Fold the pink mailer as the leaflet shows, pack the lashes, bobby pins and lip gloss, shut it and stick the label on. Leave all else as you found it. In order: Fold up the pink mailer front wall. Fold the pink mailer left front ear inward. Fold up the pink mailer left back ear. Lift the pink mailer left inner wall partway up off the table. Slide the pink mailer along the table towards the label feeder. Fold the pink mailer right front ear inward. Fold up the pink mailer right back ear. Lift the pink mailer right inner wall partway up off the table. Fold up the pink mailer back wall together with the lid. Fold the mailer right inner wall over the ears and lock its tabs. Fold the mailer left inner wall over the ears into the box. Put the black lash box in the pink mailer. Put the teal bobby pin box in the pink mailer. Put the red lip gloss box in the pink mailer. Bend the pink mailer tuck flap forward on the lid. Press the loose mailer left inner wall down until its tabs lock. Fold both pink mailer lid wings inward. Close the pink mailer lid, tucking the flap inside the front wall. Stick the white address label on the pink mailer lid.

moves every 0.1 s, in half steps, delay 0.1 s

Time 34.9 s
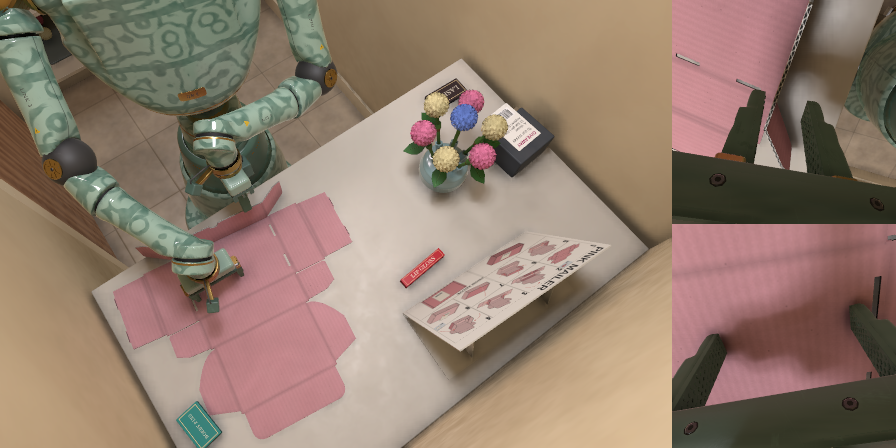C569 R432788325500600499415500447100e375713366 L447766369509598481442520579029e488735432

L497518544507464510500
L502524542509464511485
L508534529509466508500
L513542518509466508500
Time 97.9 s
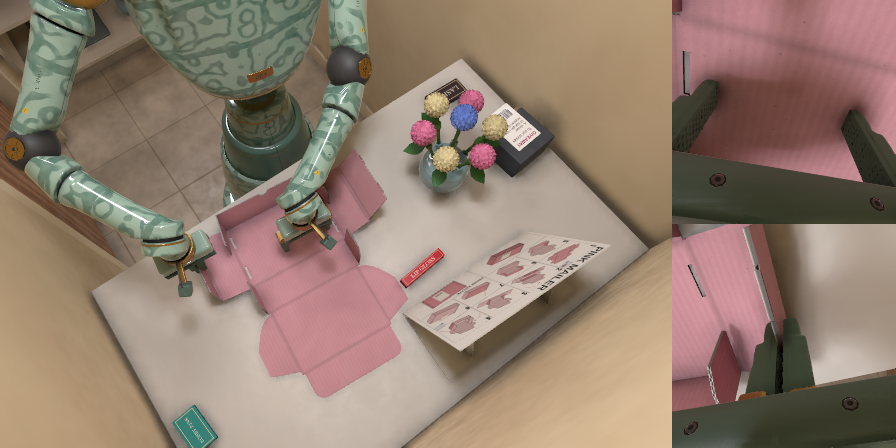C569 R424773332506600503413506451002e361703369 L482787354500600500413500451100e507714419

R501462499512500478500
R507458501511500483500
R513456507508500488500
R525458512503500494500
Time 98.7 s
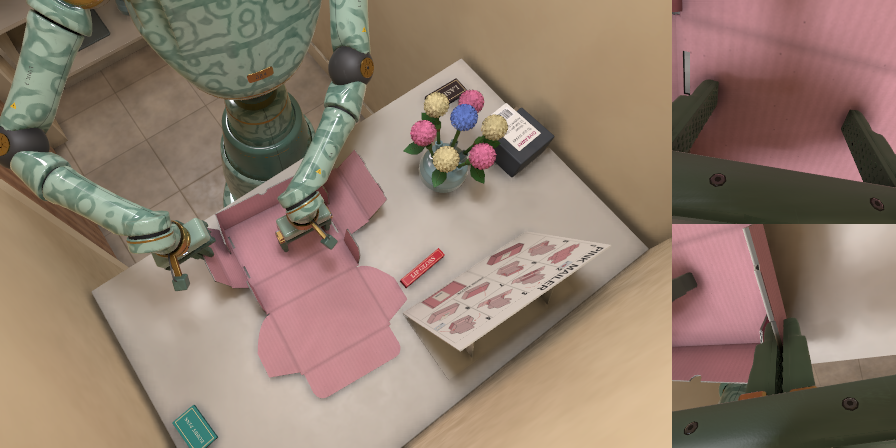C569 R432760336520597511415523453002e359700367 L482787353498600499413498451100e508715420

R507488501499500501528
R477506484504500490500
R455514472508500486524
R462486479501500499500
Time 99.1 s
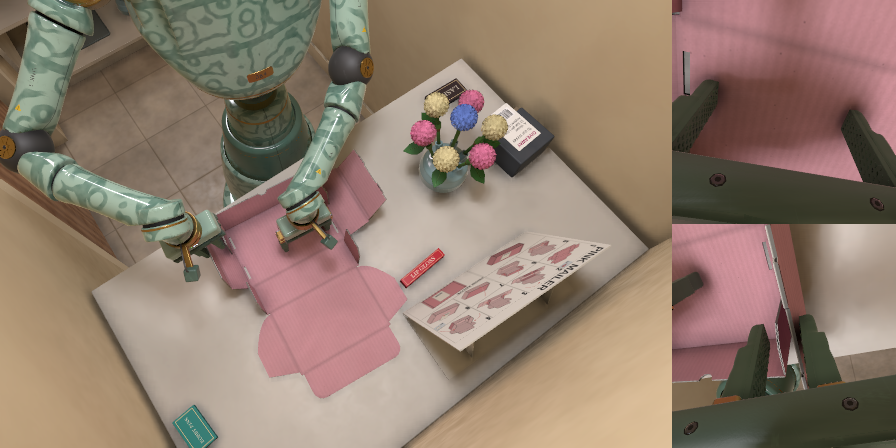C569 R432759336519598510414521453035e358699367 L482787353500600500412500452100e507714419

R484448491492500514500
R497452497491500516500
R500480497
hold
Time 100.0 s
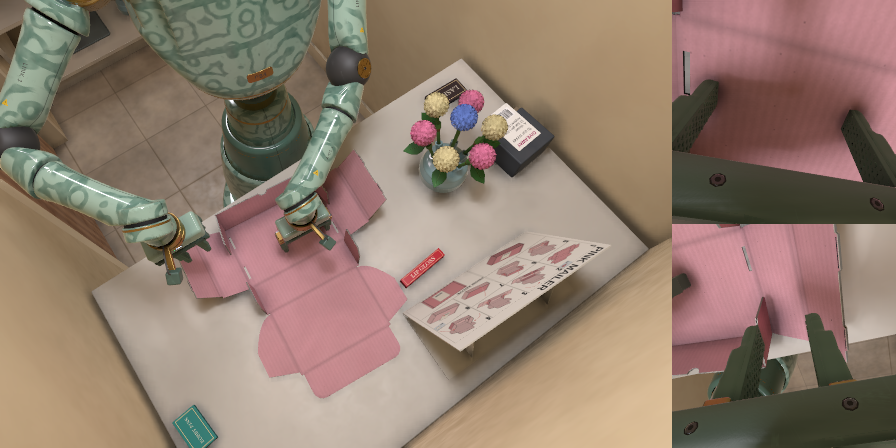C569 R428752334513599507413514452035e358694365 L482787353500600500412500452100e507714419

hold
R501500501
hold
hold
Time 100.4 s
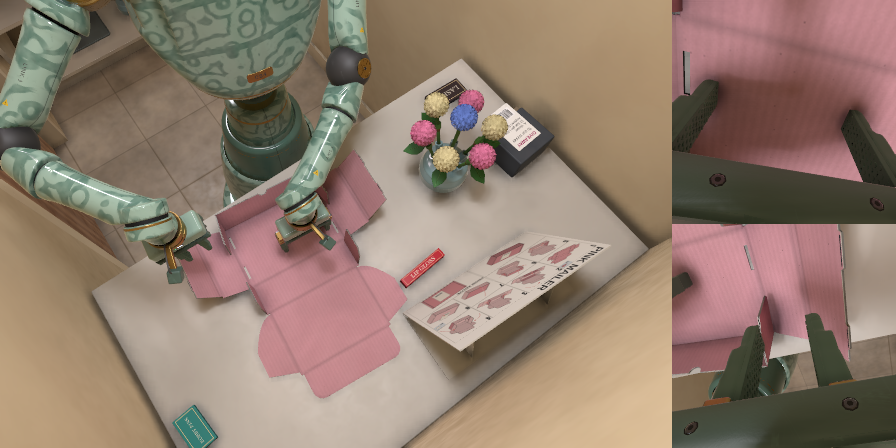C569 R429751334513599507413514452035e358694365 L482787353500600500412500452100e507714419

R501500499 L509474505501498501497
R507502501 L510430507501498501474e543504507
R538506521499500504500 L508394500499500501500
R570514543495500509505 L513394498499502501478
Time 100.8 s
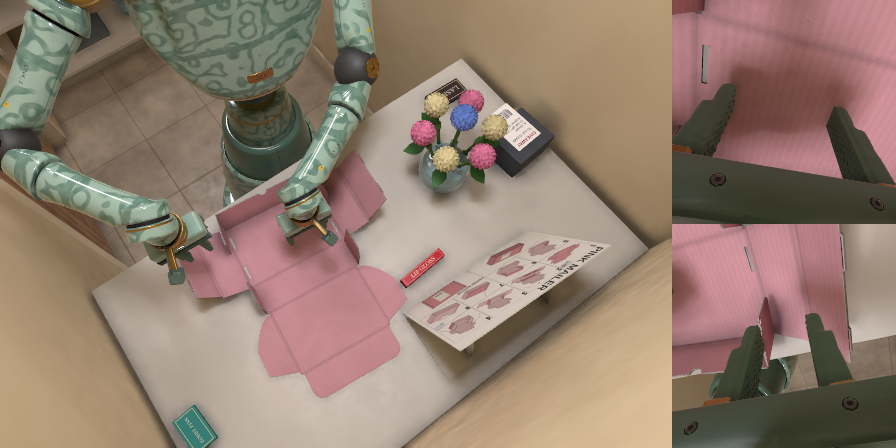C569 R430752334512599507413514452035e358695365 L483779354500600500413500451074e511715420

R588518552493500510500 L538410486
R591522552495500509515 L566432473500500500478
R585534549495500509500 L586460460
R577548544495500509516 L592486457
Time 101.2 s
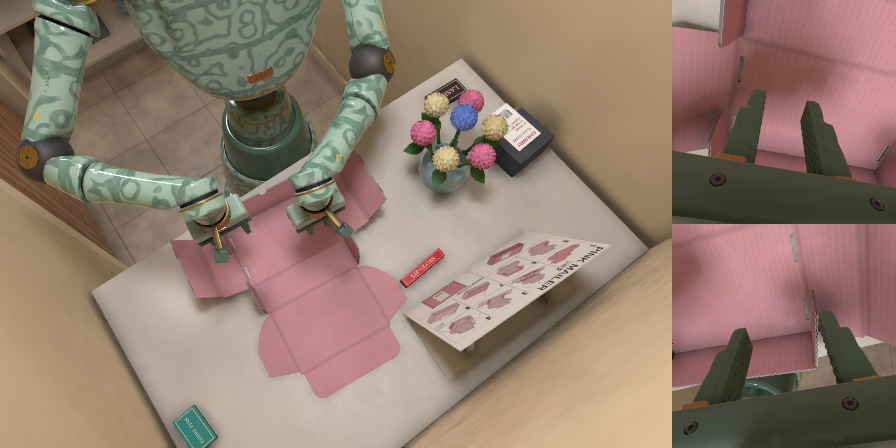C569 R447756345505600503413506451055e372699361 L492762350500600499413499452030e518711418

R556572533496500507500 L588516458
R536590523497500506509 L572540466
R520602513 L543558480
R510602507 L515562492
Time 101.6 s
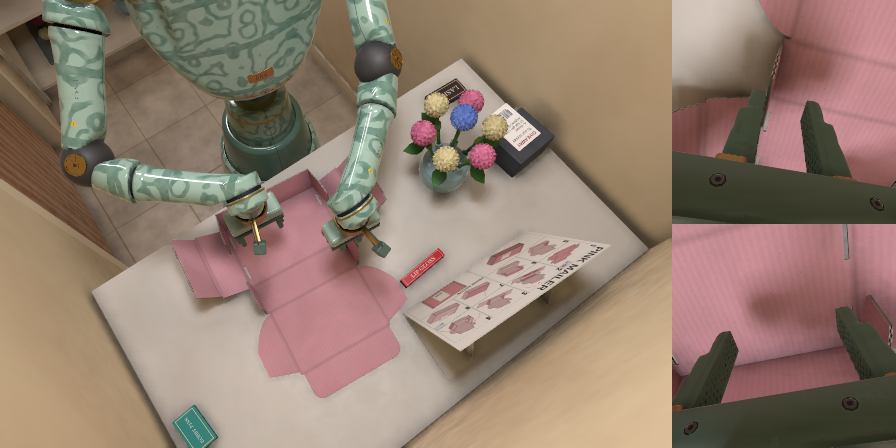C569 R458772351500600500413500451080e386707363 L509767342499600500413500451030e520704414

R504592504 L501542499
R502576504
R500546503 L500502500
hold
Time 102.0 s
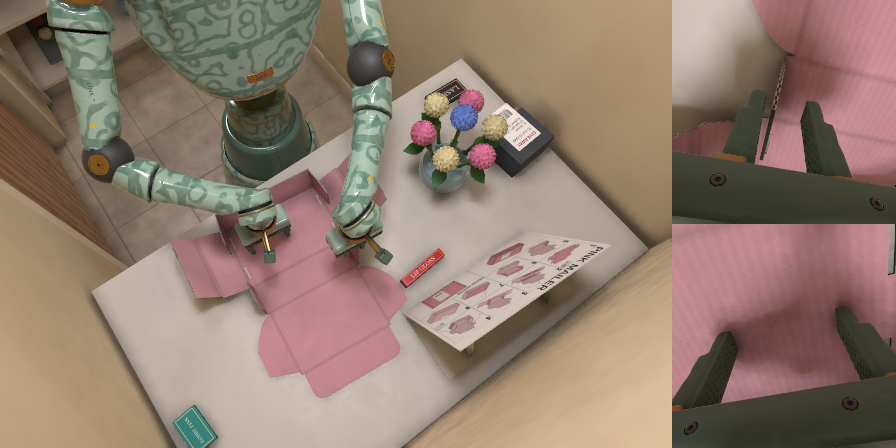C569 R460788352500600500413500451080e392715369 L510774342500600500413499451030e517703412

hold
hold
hold
hold
hold
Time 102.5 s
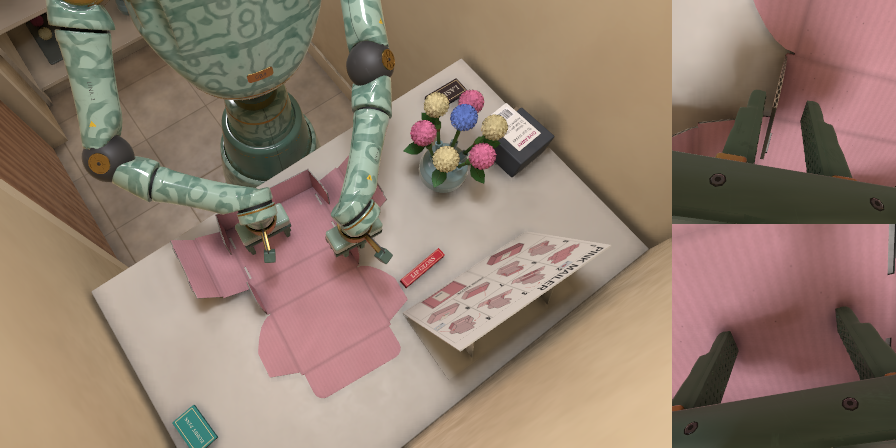C569 R460788352500600500413500451080e392715369 L510774342500600499413500451030e517704412

L503500497
hold
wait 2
L500502497500500500470
L500500497
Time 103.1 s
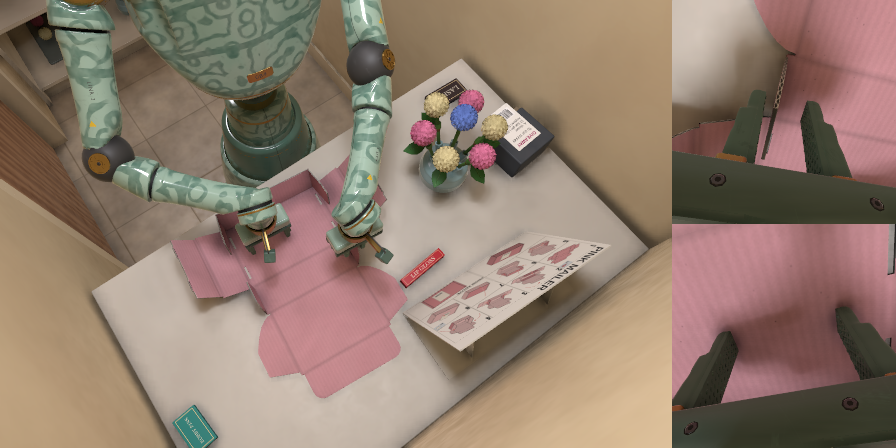C569 R460788352500600500413500451080e392715369 L510774342500600499413500451030e517703412

L497494503499500499500
L491488513496500499500
L483482525493500496500
L477480533491500497500
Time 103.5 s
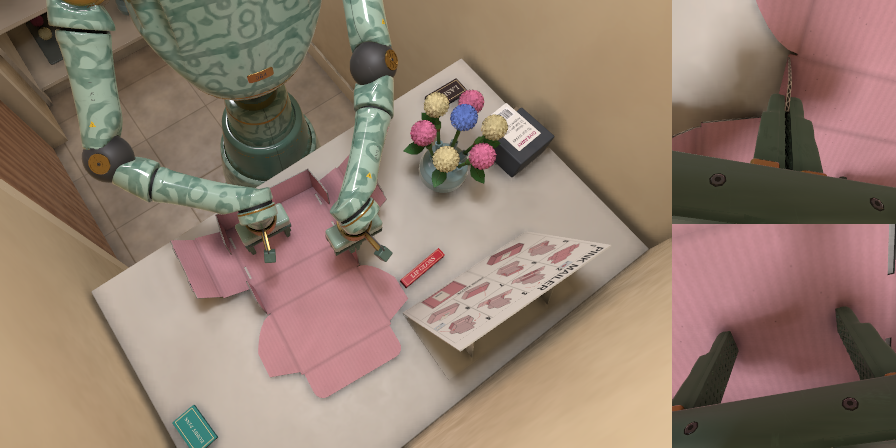C569 R460788352500600500413500451080e392715369 L510773343502600498412501452002e519706415

L472482539491500497500
L468486544491500497500
L465494547493500499500e524532542
L462502550492502500500e521530542
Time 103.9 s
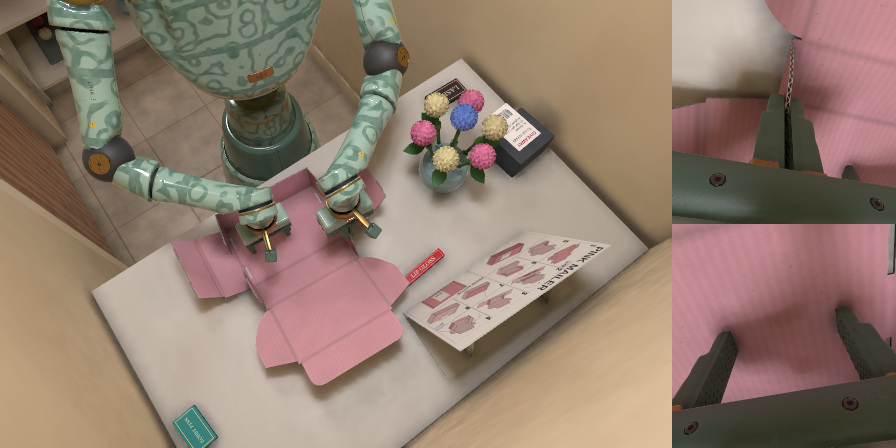C569 R460788352500600500413500450080e392715369 L506770350508599489413502451003e526715424

L464512548493502502500
L465520544494504500500
L467528538496504502500
L473530532496502502500
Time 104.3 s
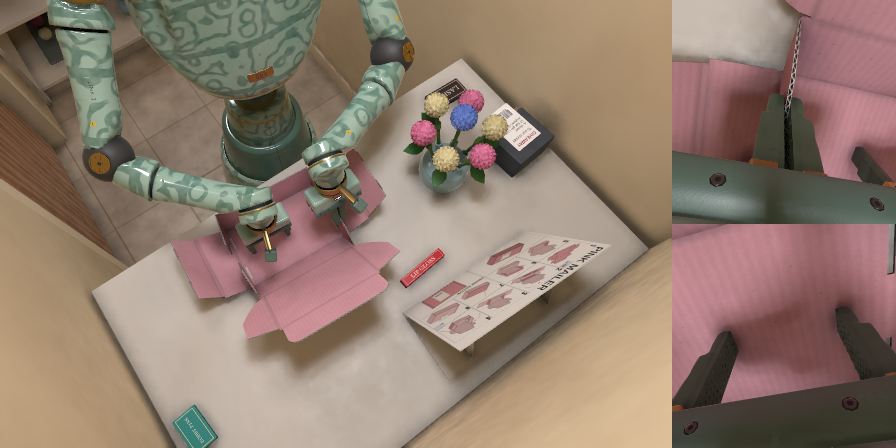C569 R460788352500600500414500450080e392715369 L501771359513597480413501450003e530721433

L480526522
hold
L490512502506504505500
hold
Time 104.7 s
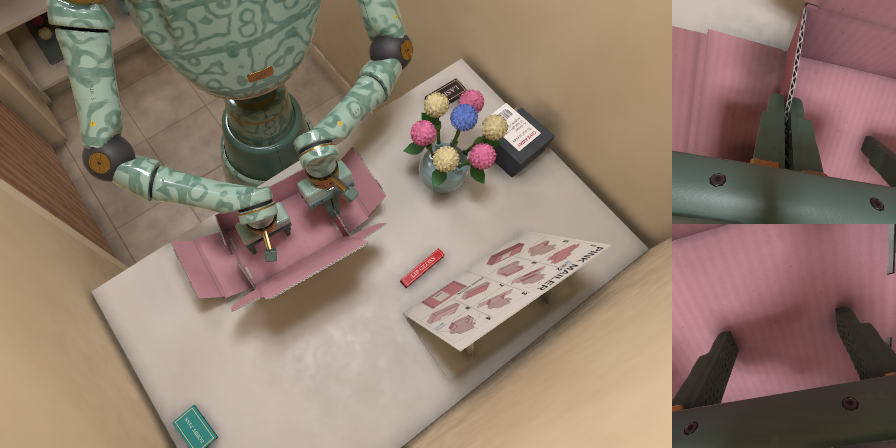C569 R460788352500600500414500450080e392715369 L499774363515596476413501450002e530724437

L492512503
R497518497 L492516509
R500518497 L492520514
L489526517
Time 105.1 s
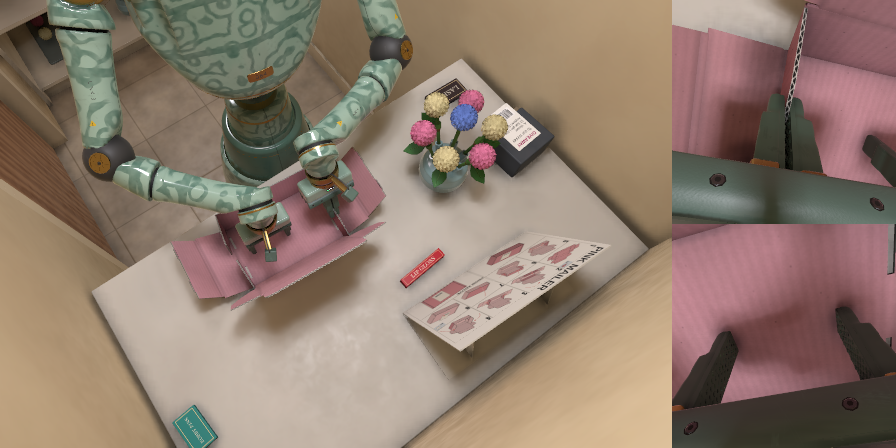C569 R460788352500600500413500450080e392715369 L499774364515596476413501450002e530724437

L488528519
L489524515
hold
hold
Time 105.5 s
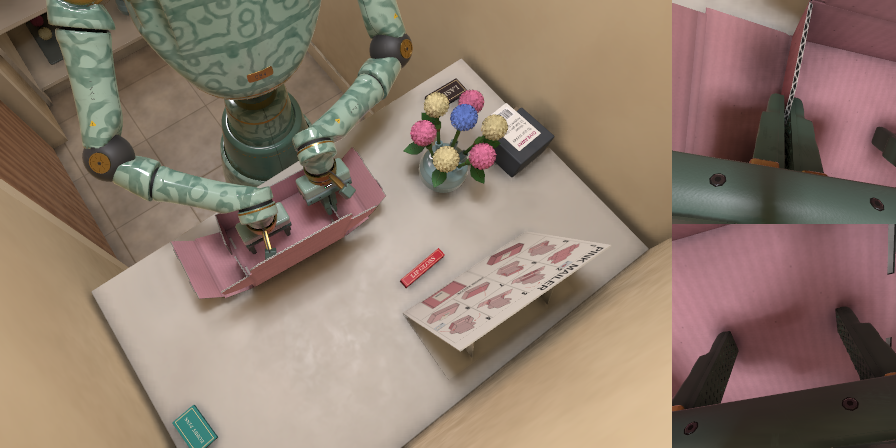C569 R460788352500600500413500450080e392715369 L497777367514596476413500451002e530725439

hold
L496514504
L495518509
L495524512
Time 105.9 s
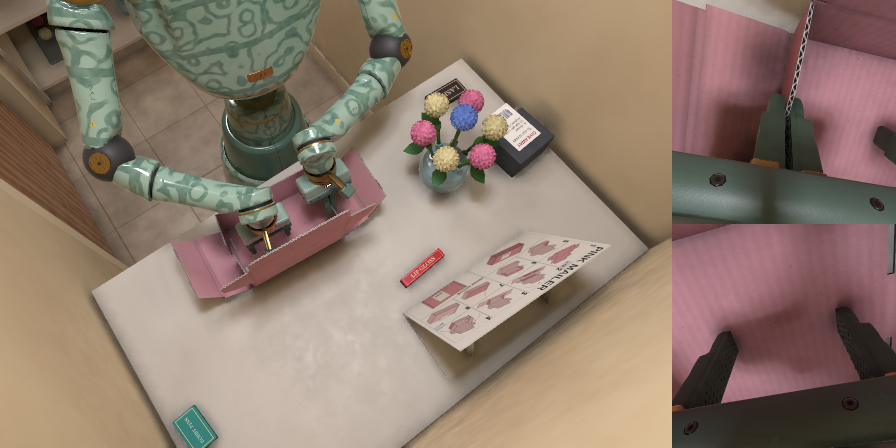C569 R460788352500600500413500450080e392715369 L497777367514596476413500451002e530726440

L493526513
hold
hold
hold
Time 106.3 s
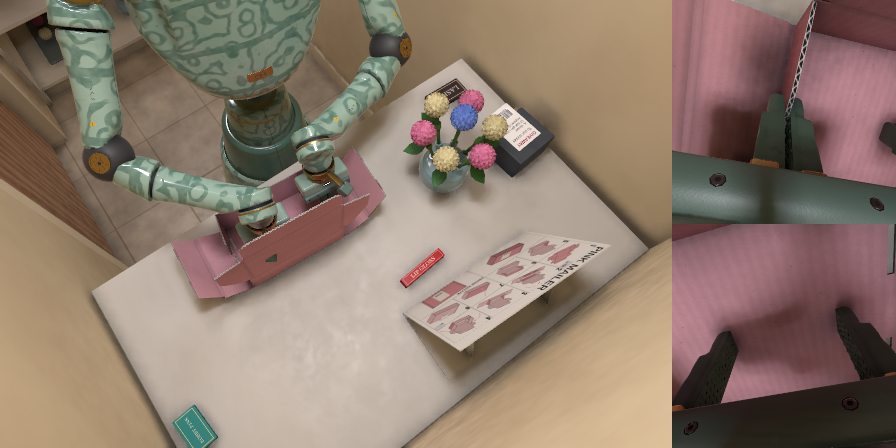C569 R460788352500600500413500450080e392715369 L496779369514596475413500452002e530726441

hold
R499472501
R496426504
R496392504
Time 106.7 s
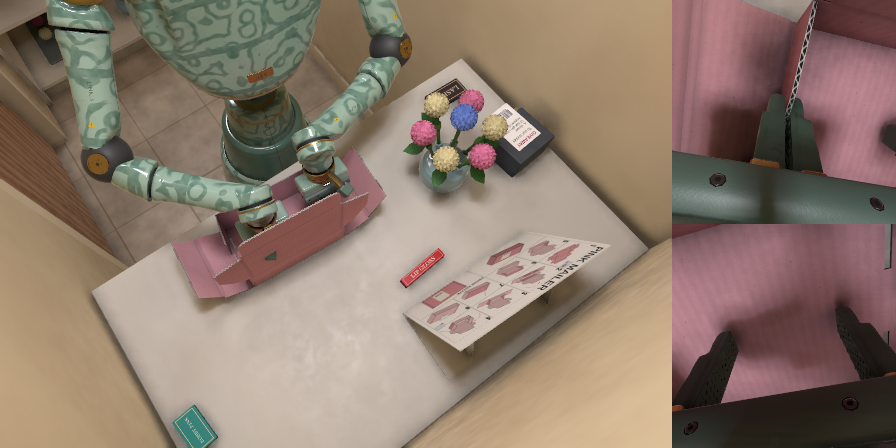C569 R460784353500600500413500450080e391715369 L496779369513596476413500451002e530727441

R493386505 L500514503
R483388495503502497500
R467400483505500494493
R439436466509500487500
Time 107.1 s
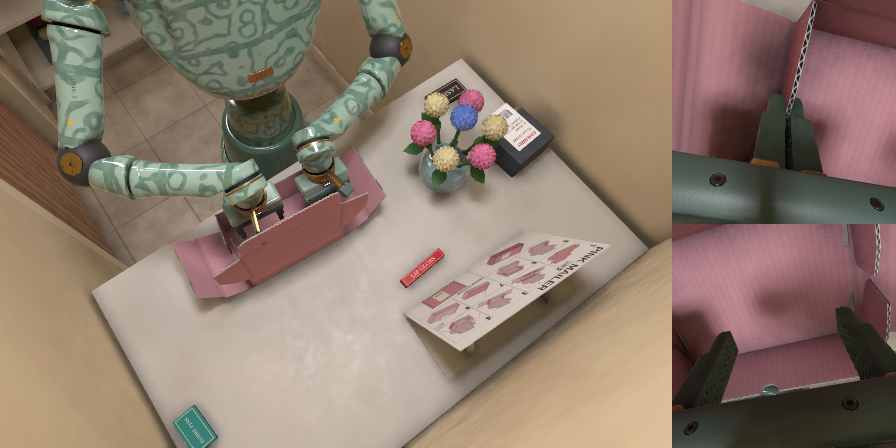C569 R457761353502600500413502452080e386706362 L496779369513596476413500452002e530727441

R419468449512498481485
R407490441513498480500
R407498438513498480485
R407500438513500480500
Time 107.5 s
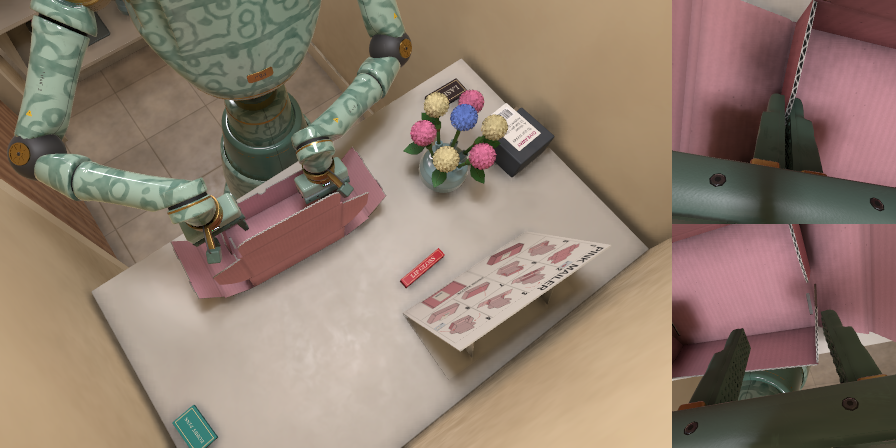C569 R441755343515599508414517451045e368700363 L496779369513596476413500451002e530727441

R410500438511500480485
R408502437511498480500
R409506440512498478485
R411520443512498478500
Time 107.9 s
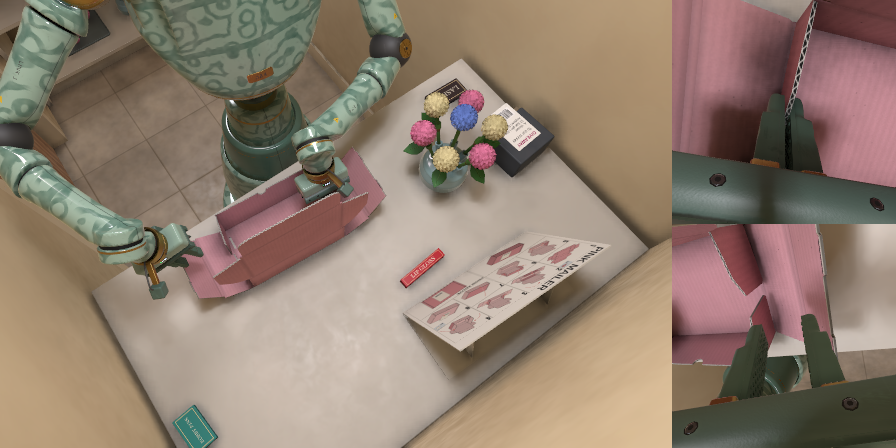C569 R422755331529594517419534453015e353696368 L496779369513596476413500451002e530727441

R425538452511498480500
R462566476507498487500
R501584499
R516562509500500500500
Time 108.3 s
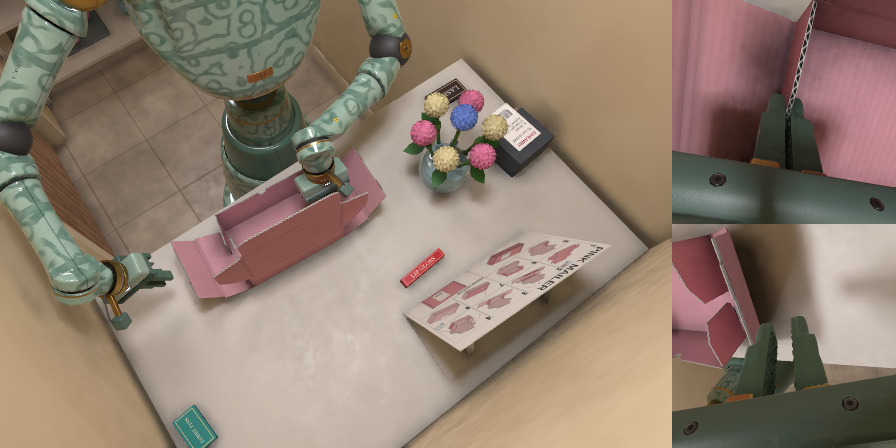C569 R410765323541588524424547455013e352698371 L496779369513596476413500451002e530727441

R510526507
hold
hold
R538502521508500488500
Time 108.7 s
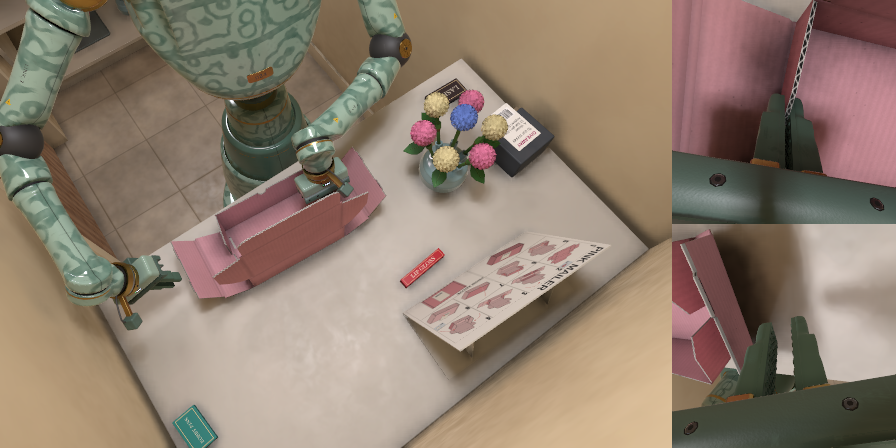C569 R412771324541588523424547455013e354702371 L496779369513596476413500451002e530727441

R572506543515500478521
R585510549517500472500
R575512542516500471540
R574512541515500473524
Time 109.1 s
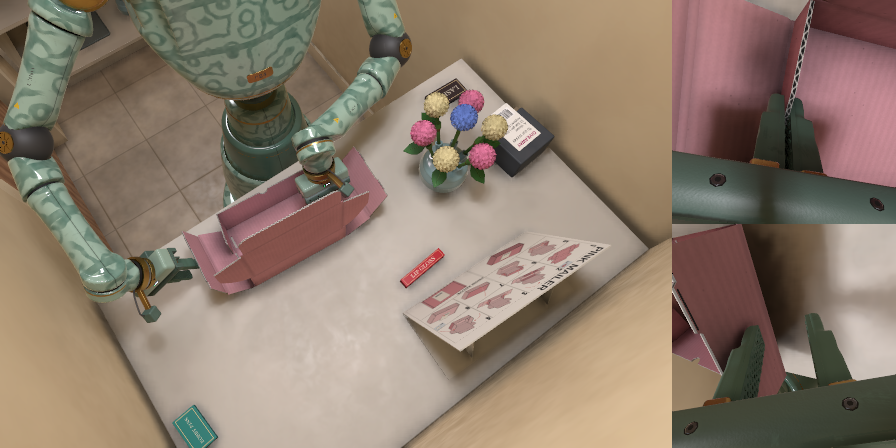C569 R424772332553579531432562460049e357705372 L497780369514596476413500451002e530727441

R564502537511500480515
R556496533504500493500
R549490529497500506500
R542488522491500516500
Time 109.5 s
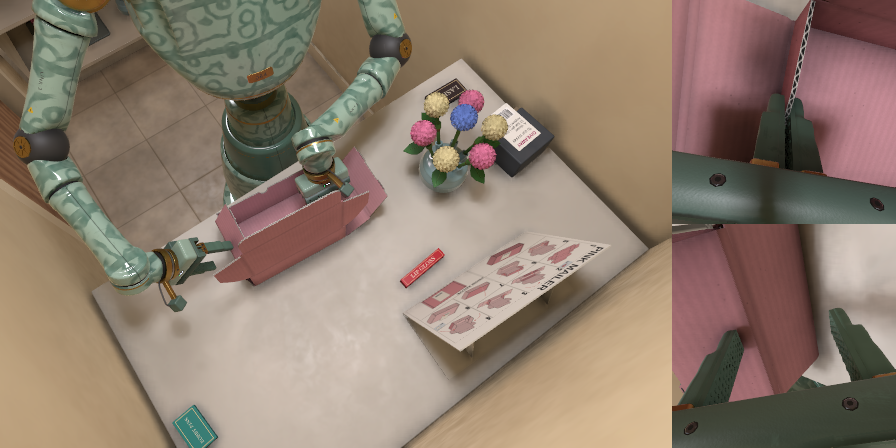C569 R438772340561571535438570464070e361711374 L497780369514596476413500451002e530727441

R536492520485500525493e505494491
R533498517483500530500e514496488
R527504515483500530500
R517504508489500520500
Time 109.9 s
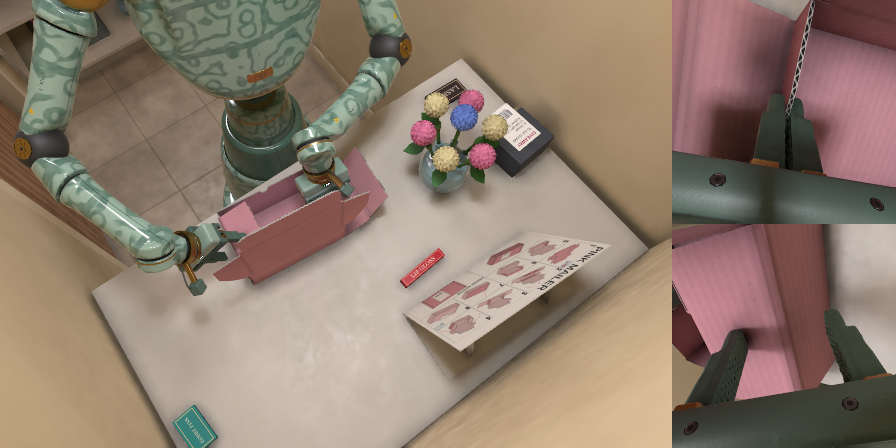C569 R445771344545585526427552457063e363709372 L497780369514596476413500451002e530727441

R506504503495500509500
hold
R500504500499500501495
hold
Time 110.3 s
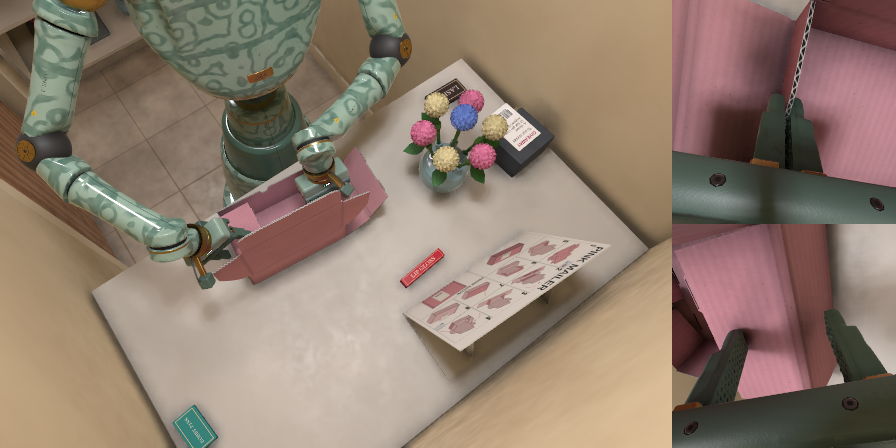C569 R445771344542587524425549456063e364709371 L497780369514596476413500451002e530727441

R499504499
hold
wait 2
R497504500493502507497
R497504503488504513494 L499510501504502504520
